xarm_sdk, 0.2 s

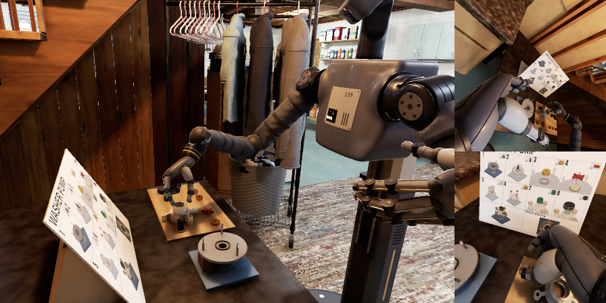R 581 -76 887, -7 55 -83, 99 14 0, 20, tips 15 22 124, 16 71 125, 6 43 75, -10 40 66, -22 39 59. L 353 407 1144, 22 -97 -11, -88 -25 41, 96, tips 15 12 123, 21 -106 124, 4 -106 125, -13 -107 122, -28 -104 102. Base. Camera 696 717 1281, -29 -91 -29, -95 30 3
right.set_servo_cartesian([581.0, -75.7, 886.9, 179.8, -33.9, 98.0])
right.set_gripper_position(180)
right.move_thumb(15.0, 22.0, 124.1)
right.move_index(15.5, 71.4, 125.2)
right.move_middle(6.2, 43.4, 74.5)
right.move_ring(-9.6, 40.3, 66.4)
right.move_little(-21.7, 39.2, 59.4)
left.set_servo_cartesian([352.6, 407.1, 1143.9, 105.3, -64.6, -0.9])
left.set_gripper_position(850)
left.move_thumb(15.1, 12.0, 123.1)
left.move_index(21.1, -105.7, 124.2)
left.move_middle(4.0, -106.2, 125.3)
left.move_ring(-12.5, -106.9, 121.5)
left.move_little(-28.1, -104.4, 102.2)
base.move(0.0, 0.0, 0.0)

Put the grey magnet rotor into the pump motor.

right.set_servo_cartesian([594.8, -103.4, 878.7, 179.8, -33.4, 103.0])
right.set_gripper_position(182)
right.move_thumb(15.0, 21.8, 124.0)
right.move_index(15.4, 71.6, 125.2)
right.move_middle(6.2, 43.3, 74.6)
right.move_ring(-9.6, 40.4, 66.5)
right.move_little(-21.5, 39.2, 59.4)
left.set_servo_cartesian([352.4, 407.2, 1143.4, 105.3, -64.6, -0.9])
left.move_thumb(15.0, 12.0, 123.1)
base.move(-0.2, 0.0, 0.0)
